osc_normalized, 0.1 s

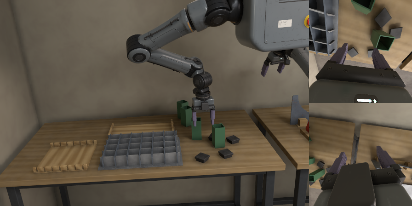R 408 -209 290, 43 4 -90, 15 -99 2, 94. L 194 249 147, 0 0 -100, -10 -99 0, 74. Base. Camera -1074 647 742, 93 -13 -34, -16 -98 -8

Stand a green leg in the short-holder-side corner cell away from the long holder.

[0.000, 0.000, 0.000, 0.000, 0.000, 0.000, -1.00, 0.012, -0.076, 0.000, -0.002, -0.001, 0.017, -0.58, 0.000, 0.000, 0.000]
